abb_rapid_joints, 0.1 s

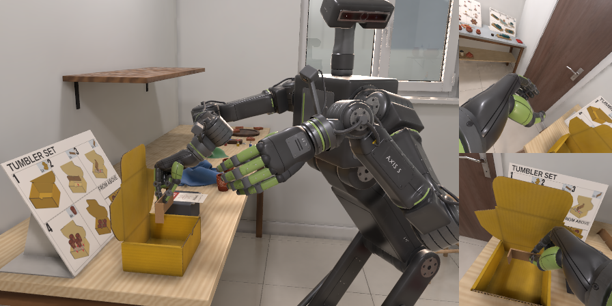R joints 77 12 -85 94 30 -91 126, 564 34 144, 31 33 -89, 79 -61 5, 0, tips 15 41 124, 16 54 126, 6 45 63, -11 43 56, -22 42 50. L joints 16 52 20 118 54 -71 80, 515 381 315, 61 -63 -48, -71 -70 1, 40, tips 15 -19 124, 21 -74 126, 4 -74 125, -12 -75 122, -27 -77 109. Torso joints 408. Base. Camera 773 1028 507, -35 -90 -24, -93 36 1
T_ROB_R: MoveAbsJ [76.8,12.0,-85.0,94.0,30.1,-91.4,125.6], vmax, fine, tool0;
T_ROB_R: g_MoveTo 0.0;
T_ROB_R: Set_thumb [15.1,40.7,124.2];
T_ROB_R: Set_index [16.3,53.7,125.6];
T_ROB_R: Set_middle [6.3,44.8,62.9];
T_ROB_R: Set_ring [-10.6,42.8,55.5];
T_ROB_R: Set_little [-22.2,42.1,50.5];
T_ROB_L: MoveAbsJ [16.3,51.6,19.5,118.2,54.4,-70.8,80.2], vmax, fine, tool0;
T_ROB_L: g_MoveTo 40.2;
T_ROB_L: Set_thumb [15.2,-19.0,124.4];
T_ROB_L: Set_index [21.0,-74.0,125.6];
T_ROB_L: Set_middle [4.1,-74.4,125.5];
T_ROB_L: Set_ring [-12.4,-75.3,121.7];
T_ROB_L: Set_little [-27.4,-77.1,109.1];
Set_torso [408.3];
Set_base [0.0,0.0,0.0];

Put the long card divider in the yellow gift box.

T_ROB_R: MoveAbsJ [76.2,4.6,-85.3,84.0,28.5,-89.5,125.5], vmax, fine, tool0;
T_ROB_R: g_MoveTo 0.4;
T_ROB_R: Set_thumb [16.0,51.2,120.2];
T_ROB_R: Set_index [18.1,42.7,121.6];
T_ROB_R: Set_middle [6.3,44.8,62.8];
T_ROB_R: Set_ring [-10.8,43.0,55.2];
T_ROB_R: Set_little [-21.8,42.1,50.5];
T_ROB_L: MoveAbsJ [16.3,51.6,19.5,118.3,54.4,-70.9,80.2], vmax, fine, tool0;
T_ROB_L: g_MoveTo 40.4;
T_ROB_L: Set_thumb [14.7,-18.9,125.0];
T_ROB_L: Set_index [20.9,-74.7,125.9];
T_ROB_L: Set_middle [4.1,-74.8,125.6];
T_ROB_L: Set_ring [-12.5,-75.5,121.6];
T_ROB_L: Set_little [-27.3,-77.3,109.2];
Set_base [0.0,0.1,0.0];
